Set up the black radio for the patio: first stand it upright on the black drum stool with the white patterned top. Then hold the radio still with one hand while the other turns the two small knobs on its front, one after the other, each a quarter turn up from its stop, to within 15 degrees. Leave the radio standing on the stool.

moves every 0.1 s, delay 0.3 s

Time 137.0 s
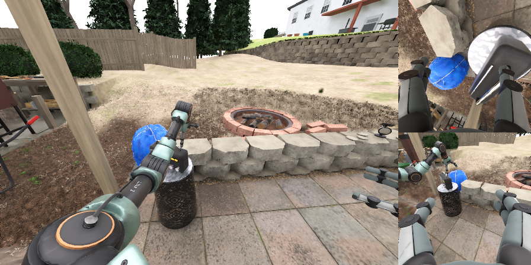C528 R610567311445521581583500556113t500435646i512564647m488565647e608611218 L483604437492589545481543412126t500576646i512426647m488426647e463589345 E540528

L527577497503494504500
L496506505499500500500t500507496
L494504507t500511495
R497499504 L497504504502501499500t500515494
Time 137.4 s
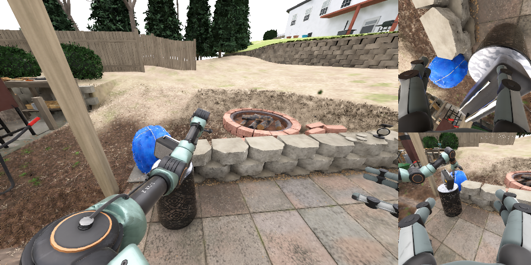C527 R610567311445520581583500556113t500435646i512564647m488565647e607612221 L500611440484587547486545412126t500569649i512426647m488426647e479588346 E540528

Lt500518494
R501497495 L499500500t500505499
Lt500498502
R500499498
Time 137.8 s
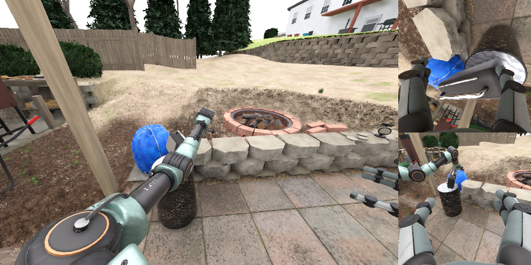C528 R609568311445521581583500556113t500435646i512564647m488565647e607611219 L502613438482589541486540409126t500573645i512426647m488426647e482584344 E540528

hold
hold
R499499499 L497492498500503500500t500492500i500507500m500507500
L494485496501507501500t500487500i500512500m500512500
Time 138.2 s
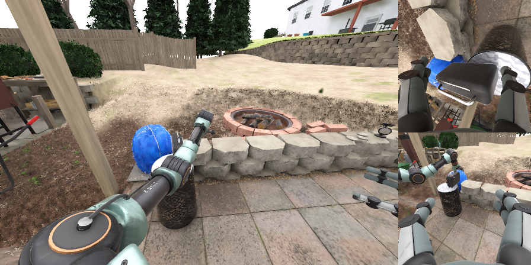C528 R610567310445521581583500556113t500435646i512564647m488565647e608611218 L501613439483588545486543411126t500577645i512426647m488426647e481587343 E540528

L490475494501511501500
L488468492500513502500t500491499i500510499m500510499
L484464493499514502500t500493499i500510499m500510499
L481465495499515502500t500494500i500511500m500511500
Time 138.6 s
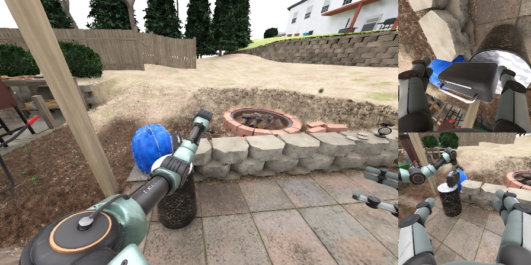C528 R610567310445521581583500556113t500435646i512564647m488565647e608611218 L500611438485587547482544412119t500569646i512432647m488433647e479589343 E540528

L475469499499515502500t500494500i500512500m500512500
L471476501500515502500t500493500i500512500m500512500
L469482504500515503500t500493500i500512500m500512500
L469488505501516503500t500492500i500512500m500512500
